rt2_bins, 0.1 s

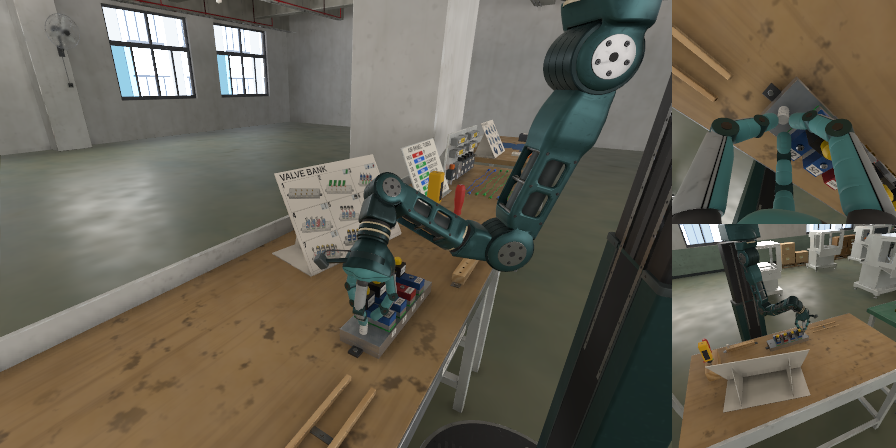R 390 176 74, 1 5 -100, -3 -100 -5, 17, tips 0 -17 151, 14 8 151, -15 9 151. Base. Camera 259 717 493, 31 -87 -38, -94 -34 1

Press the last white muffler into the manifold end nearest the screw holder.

0 117 115 138 133 130 113 221 128 127 129 129 129 129 128 128 128 128 128 128
